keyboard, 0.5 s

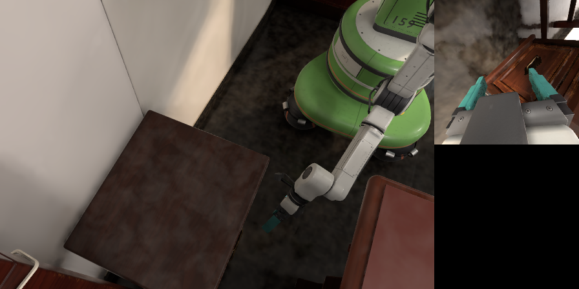R 197 1134 267, -50 77 -39, -49 -63 -60, 94. Camera 1251, 1 90 44, 100 -1 0

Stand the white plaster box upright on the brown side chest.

> f27
